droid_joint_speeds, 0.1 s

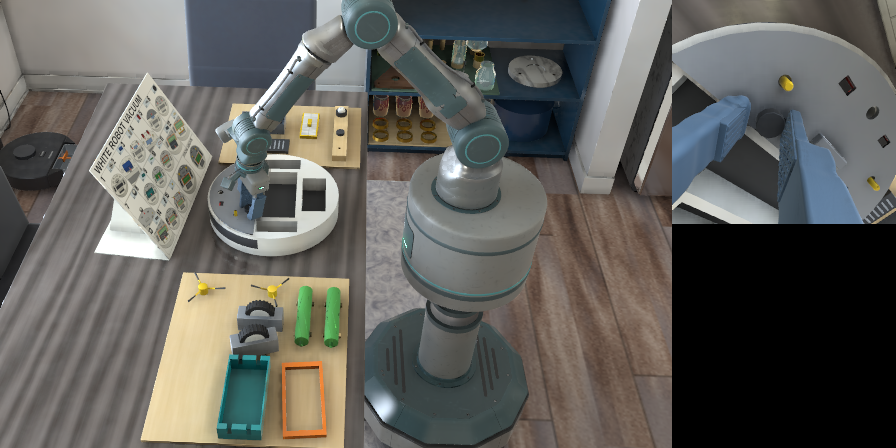R joints -7 36 109 -20 32 170, 562 21 843, 12 -17 -98, 54 -82 20, 31. Torso joints 129. Base. Camera 337 1475 2103, 0 -74 -67, -100 -2 2

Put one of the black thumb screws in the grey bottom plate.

[0.02, -0.02, -0.03, 0.03, 0.04, -0.05, 0.59, 0.000, 0.000, 0.000, 0.00]
